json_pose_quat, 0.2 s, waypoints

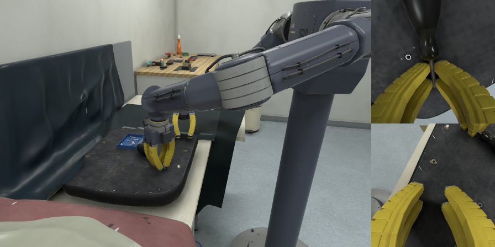R 521 3 95, 1 77 -64, 100 1 2, 30. L 609 204 82, 0 0 -100, -77 -63 0, 3. Camera 548 957 563, -3 -92 -39, -100 3 1
{"right": {"position": [0.521, 0.003, 0.095], "rotation": [0.294, -0.633, -0.646, -0.307], "gripper": 0.030}, "left": {"position": [0.609, 0.204, 0.082], "rotation": [0.000, -0.904, 0.429, 0.002], "gripper": 0.003}}

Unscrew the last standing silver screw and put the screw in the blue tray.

{"right": {"position": [0.521, 0.003, 0.089], "rotation": [0.296, -0.636, -0.645, -0.303]}, "left": {"position": [0.616, 0.210, 0.081], "rotation": [0.001, -0.890, 0.455, 0.000], "gripper": 0.016}}
